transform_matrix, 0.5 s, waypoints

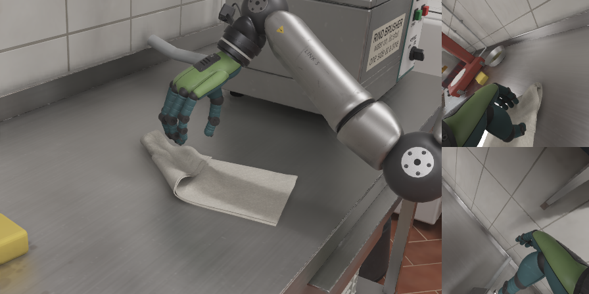R 663 -40 1239, 0 0 -100, 100 2 0, 96, tips 15 -12 123, 21 106 124, 4 106 125, -13 107 122, -28 104 102. L 564 274 918, -1 -1 -100, -78 -63 1, 42, tips 15 -18 124, 21 -76 125, 4 -75 126, -12 -76 121, -28 -78 109. Camera 288 1147 1313, 23 -88 -42, -96 -28 7
right matrix: -0.020 1.000 0.000 0.663 1.000 0.020 0.000 -0.040 0.000 0.000 -1.000 1.239; gripper: 0.096; thumb: 0.015 -0.012 0.123; index: 0.021 0.106 0.124; middle: 0.004 0.106 0.125; ring: -0.013 0.107 0.122; little: -0.028 0.104 0.102
left matrix: 0.627 -0.779 -0.007 0.564 -0.779 -0.627 -0.006 0.274 0.000 0.009 -1.000 0.918; gripper: 0.042; thumb: 0.015 -0.018 0.124; index: 0.021 -0.076 0.125; middle: 0.004 -0.075 0.126; ring: -0.012 -0.076 0.121; little: -0.028 -0.078 0.109

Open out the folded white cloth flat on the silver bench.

left matrix: 0.627 -0.779 -0.009 0.564 -0.779 -0.627 -0.006 0.274 -0.001 0.011 -1.000 0.932; little: -0.028 -0.077 0.109
